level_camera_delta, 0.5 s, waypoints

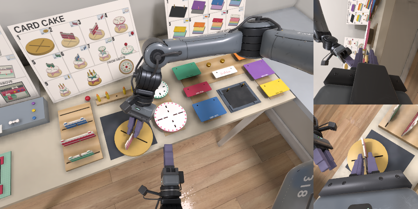R -53 602 236, -23 82 -52, -91 1 42, 16. L 70 629 182, -2 0 100, 0 100 0, 20. Base. Camera 646, 4 86 50, 100 -5 0

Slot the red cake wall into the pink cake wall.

R486461499500506500514 B500500500
